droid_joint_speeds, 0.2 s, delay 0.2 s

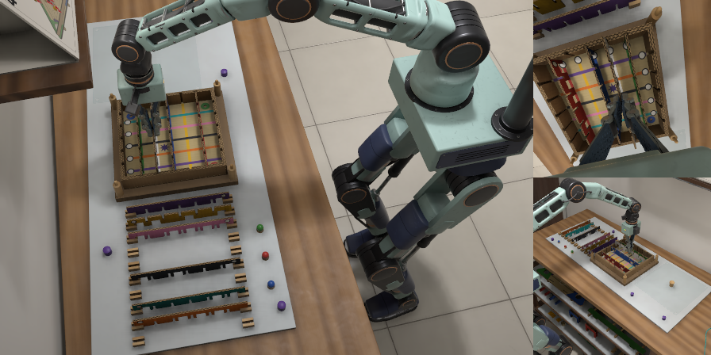R joints 7 62 -10 59 11 60 75, 666 -141 89, 0 0 -100, 100 -5 0, 3. Torso joints 381. Base. Camera 602 793 1231, -12 -54 -83, -97 22 0

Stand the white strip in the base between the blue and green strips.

[0.00, 0.04, 0.00, 0.00, 0.00, -0.03, 0.00, 1.00, 0.000, 0.000, 0.000, 0.00]
